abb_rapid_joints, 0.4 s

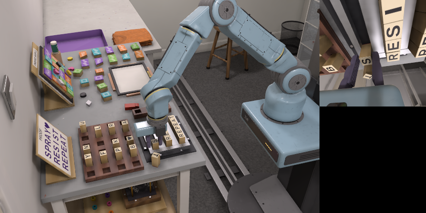R joints 6 43 25 97 -38 53 -76, 593 95 29, 0 0 -100, -100 -3 0, 28. Torso joints 505. Base. Camera 779 939 794, -18 -79 -58, -97 25 -3
MoveAbsJ [6.5,43.0,24.9,96.8,-37.5,52.9,-76.5], vmax, fine, tool0;
g_MoveTo 28.5;
Set_torso [504.8];
Set_base [0.0,0.0,0.0];

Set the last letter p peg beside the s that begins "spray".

MoveAbsJ [6.7,42.6,25.1,96.8,-37.3,53.2,-76.8], vmax, fine, tool0;
Set_base [0.0,-0.1,0.0];
